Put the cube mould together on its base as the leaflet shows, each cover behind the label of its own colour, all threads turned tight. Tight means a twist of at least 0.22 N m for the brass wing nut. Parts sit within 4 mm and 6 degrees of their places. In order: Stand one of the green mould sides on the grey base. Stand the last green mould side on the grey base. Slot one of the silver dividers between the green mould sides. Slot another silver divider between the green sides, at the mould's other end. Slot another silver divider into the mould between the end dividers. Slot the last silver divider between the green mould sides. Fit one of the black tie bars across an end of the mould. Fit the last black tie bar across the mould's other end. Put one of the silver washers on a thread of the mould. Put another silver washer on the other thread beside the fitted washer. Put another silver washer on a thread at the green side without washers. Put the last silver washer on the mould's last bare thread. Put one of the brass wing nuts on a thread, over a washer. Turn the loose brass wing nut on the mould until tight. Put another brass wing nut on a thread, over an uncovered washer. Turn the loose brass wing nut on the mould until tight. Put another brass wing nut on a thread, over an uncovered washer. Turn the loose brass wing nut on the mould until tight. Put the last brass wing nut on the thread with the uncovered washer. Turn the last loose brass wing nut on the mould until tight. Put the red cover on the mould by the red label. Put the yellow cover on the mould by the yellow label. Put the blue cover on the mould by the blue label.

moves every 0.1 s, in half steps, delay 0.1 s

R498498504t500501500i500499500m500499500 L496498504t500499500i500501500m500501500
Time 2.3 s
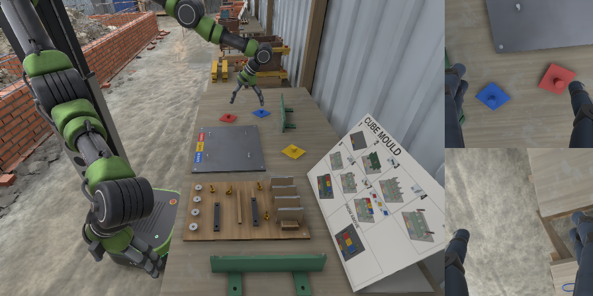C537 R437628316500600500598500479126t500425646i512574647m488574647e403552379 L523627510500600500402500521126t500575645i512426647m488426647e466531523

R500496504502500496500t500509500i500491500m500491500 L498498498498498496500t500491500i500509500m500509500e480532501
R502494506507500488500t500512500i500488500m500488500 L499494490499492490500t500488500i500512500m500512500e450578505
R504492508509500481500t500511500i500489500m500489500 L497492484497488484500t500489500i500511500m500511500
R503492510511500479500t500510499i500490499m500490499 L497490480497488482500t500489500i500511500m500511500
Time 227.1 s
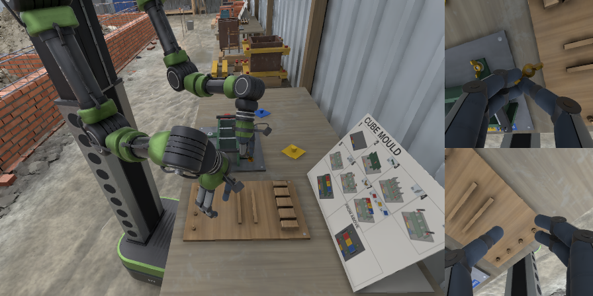C537 R490621350500600500435500424039t500471645i512528647m488528646e414588390 L512629419508598515467517407000t500507645i512495647m488499645e451584487

L426488628498468500500t500489495i500511494m500506497
L428492628498466500500
L426498628498466500500i500512495m500506497
L426500626498466500500
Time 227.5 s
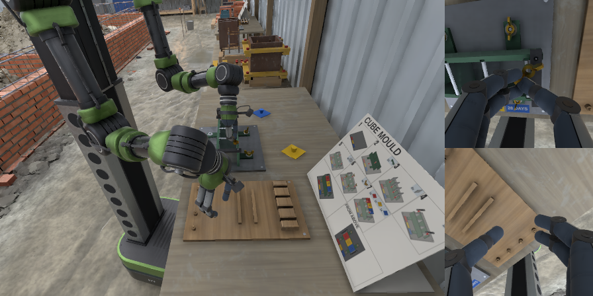C537 R490621351500600500435500424039t500471645i512528647m488528646e414588390 L499627442506599515487515402000t500507645i512495647m488500645e434590505

L426502626498466500500
L428504626500466498500
L428510626500468498500
L429516624500468498500
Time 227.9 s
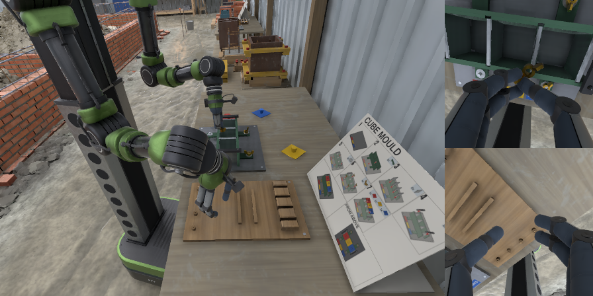C537 R490621351500600500435500424039t500471645i512528647m488528646e414588390 L486628464503599514507514401000t500507645i512496647m488500645e412588520

L433528614498470498500
L440540601498474498500
L453552579500480498500
L464560560500484498500t500493497i500509496m500503499
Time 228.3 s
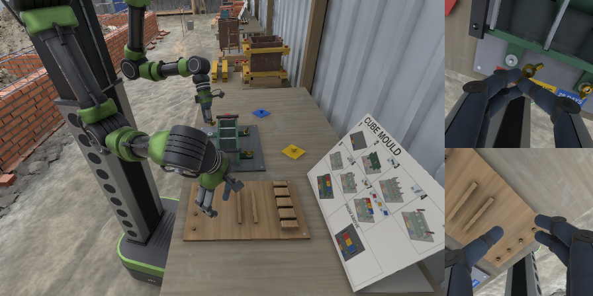C537 R490621351500600500435500424039t500471645i512528647m488528646e414588390 L475635483502599513524512404000t500507645i512496647m488500645e390581525

L478566537t500497499i500507497m500501500
L487566521500494500500
L495546510
L498522504t500495498i500506497
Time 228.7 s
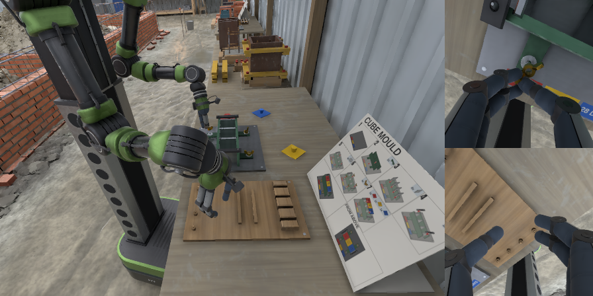C537 R490621351500600500435500424039t500471645i512528647m488528646e414588390 L472645487501599513529512405000t500508645i512496647m488499645e385578524

hold
hold
hold
hold
L498502500504500498500
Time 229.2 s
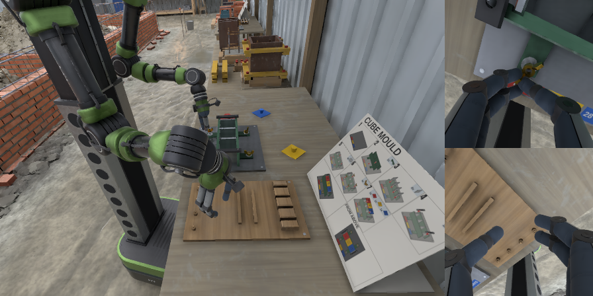C537 R490621351500600500435500424039t500471645i512528647m488528646e414588390 L472647488501599513529512405000t500508645i512495647m488499645e385579524

L498504498506500496500
L500506498
L500508500504500498500
L498508502502500500500
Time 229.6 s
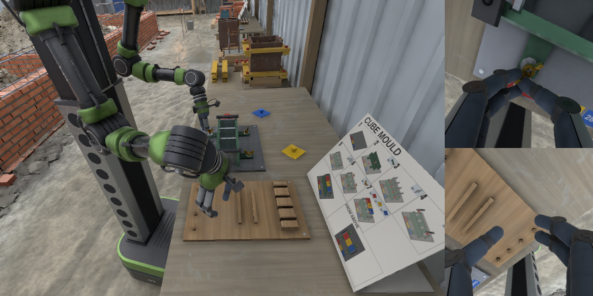C537 R490621351500600500435500424039t500471645i512528647m488528646e414588390 L472648487503599516529515405000t500508645i512495647m488499645e386579526

L498508502
hold
hold
hold
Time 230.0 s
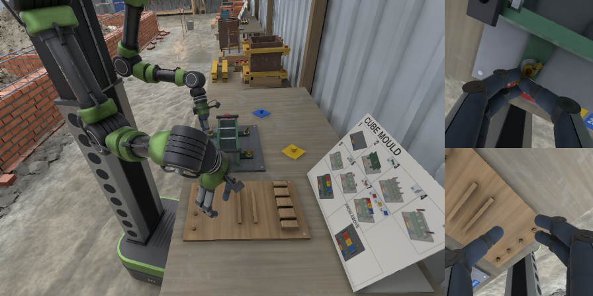C537 R490621351500600500435500424039t500471645i512528647m488528646e414588390 L472649487502599517529515406000t500508646i512495647m488499646e386579526

Li500507497
hold
Lt500496499i500505498m500501500
Lt500499500i500502500
Lt500501500i500499500m500499500
Lt500502500i500498500m500498500
Lt500504500i500497500m500496500
Lt500505500i500496500m500495500
Lt500514500i500486499m500485501
Lt500523499i500480499m500478501
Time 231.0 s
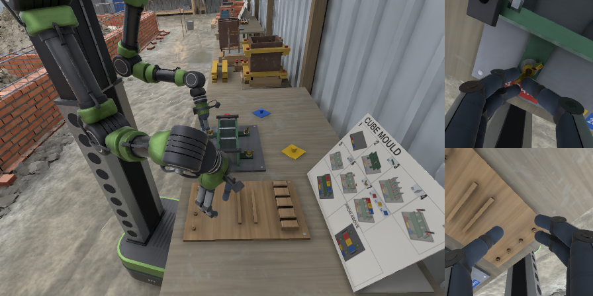C537 R490621351500600500435500424039t500471645i512528647m488528646e414588390 L472649487502599517529515406002t500512646i512491648m488495646e386579526

Lt500516500m500479501
Lt500508500
hold
Lt500499500
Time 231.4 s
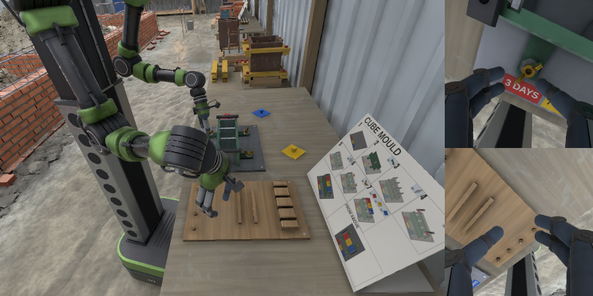C537 R490621351500600500435500424039t500471645i512528647m488528646e414588390 L472649487502599517529515406039t500530645i512473647m488474647e386579526

hold
L498498500
hold
L498496502
L498492502
L498472502500502500500
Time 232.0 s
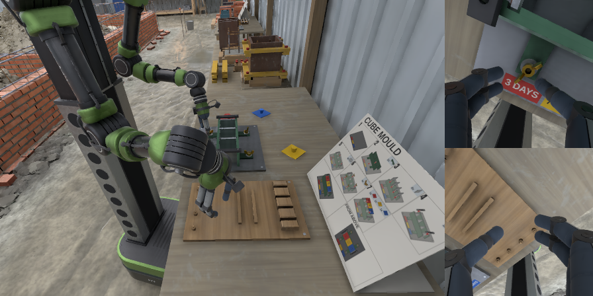C537 R490621351500600500435500424039t500471645i512528647m488528646e414588390 L472648487502599517529515406040t500529645i512472647m488472647e386579526

L498452500500508500500
L498450500498530502500
L498462500498554502500
L500476502498576504500
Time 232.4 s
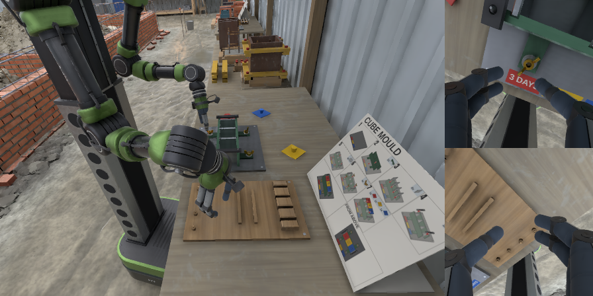C537 R490621351500600500435500424039t500471645i512528647m488528646e414588390 L472641487504599516514515402040t500529645i512472647m488472647e386579524

L500486500500590504500
L500494500500594502500
L500498500502596500500
L498502500502596496500
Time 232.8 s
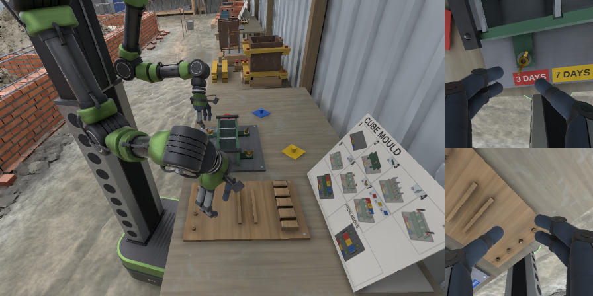C537 R490621351500600500435500424039t500471645i512528647m488528646e414588390 L472639487511599511459515410040t500529645i512472647m488472647e390582520

L498502500504596492500
L498502500507596486500
L498500500509594483500
L498502500511594479500
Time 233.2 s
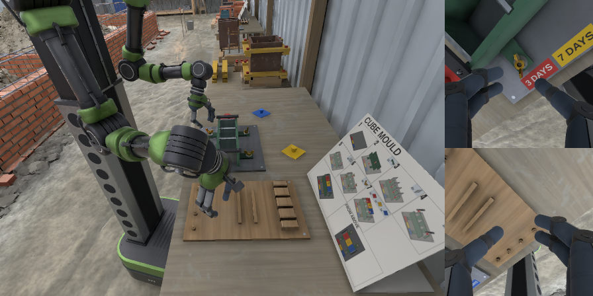C537 R490621351500600500435500424039t500471645i512528647m488528646e414588390 L473640487522597506420521443040t500529645i512472647m488472647e393583521

L498502500511592479500
L498502500513592479500
L498502500513592481500
L498502500515594483500
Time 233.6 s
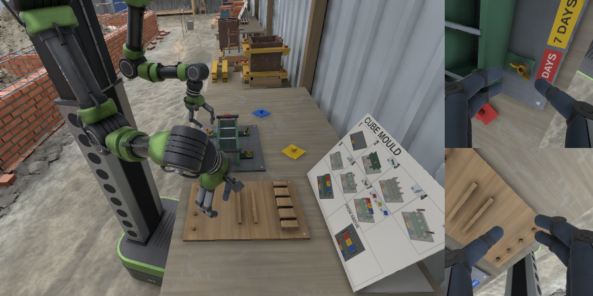C537 R490621351500600500435500424039t500471645i512528647m488528646e414588390 L473640486536593495407537504040t500529645i512472647m488472647e392581528

L500502500517594485500
L502502500521594487500
L502502500523594491500
L502502500524592495500
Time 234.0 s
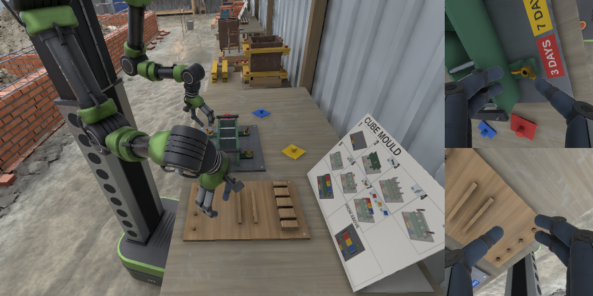C537 R490621351500600500435500424039t500471645i512528647m488528646e414588390 L473640486537591483429540559040t500529645i512472647m488472647e393580533

L502502498528592498500
L502502496530590498500
L502502496534590498500
L502502496538588498500
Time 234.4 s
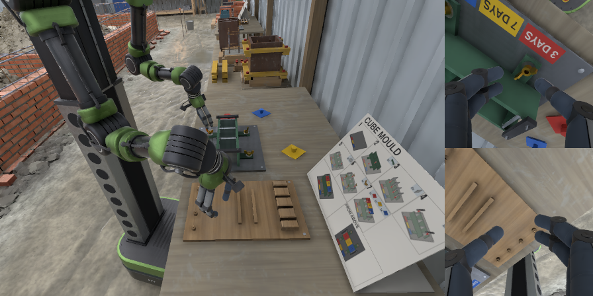C537 R490621351500600500435500424039t500471645i512528647m488528646e414588390 L474641485528594482474526593040t500529645i512472647m488472647e398581536

L502504494540586496500
L502506492535578488500
L502508492527568482500
L500506496515546483500
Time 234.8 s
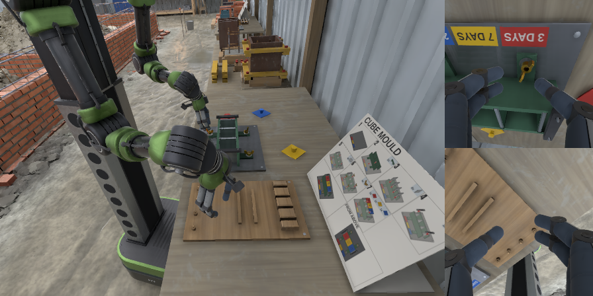C537 R490621351500600500435500424039t500471645i512528647m488528646e414588390 L475642484526596490524504597040t500529645i512472647m488472647e404581541

hold
hold
hold
L506510498
